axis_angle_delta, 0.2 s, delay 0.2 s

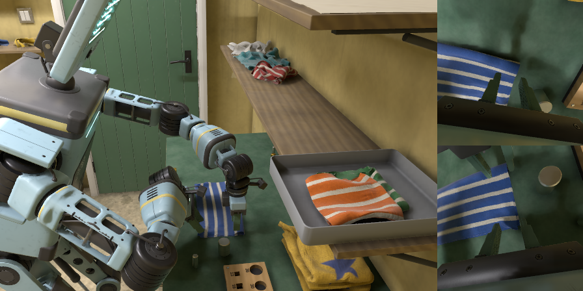R 438 -49 848, 47 8 -88, -3 -99 -10, 36. L 555 -53 847, 0 0 -100, -3 -100 0, 35. Base. Camera 407 -930 1600, 9 88 -47, 99 -10 0

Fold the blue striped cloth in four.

right position: 0.3 -0.1 -0.4
left position: 0.2 -0.1 -0.5; rotation: 1.00 -0.02 0.01 0.5
base: 0.0 0.0 0.0
